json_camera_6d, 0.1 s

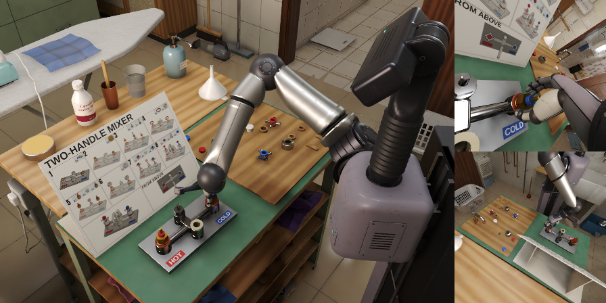R -47 129 1242, 0 74 67, 4 -67 74, 38, tips 13 14 104, 20 65 105, 5 65 106, -8 34 55. Base. Camera 1000, -1 -74 -67
{"arm": {"position": [-0.047, 0.129, 1.242], "rotation": [-0.999, -0.024, 0.031, 0.039, -0.670, 0.742], "gripper": 0.038, "thumb": [0.013, 0.014, 0.104], "index": [0.020, 0.065, 0.105], "middle": [0.005, 0.065, 0.106], "ring": [-0.008, 0.034, 0.055]}, "base": [0.000, 0.000, 0.000]}

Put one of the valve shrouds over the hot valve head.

{"arm": {"position": [-0.047, 0.107, 1.224], "rotation": [-1.000, -0.011, 0.019, 0.022, -0.669, 0.743], "gripper": 0.038, "thumb": [0.013, 0.013, 0.104], "index": [0.021, 0.065, 0.105], "middle": [0.005, 0.065, 0.106], "ring": [-0.008, 0.034, 0.056]}, "base": [0.000, 0.000, 0.000]}
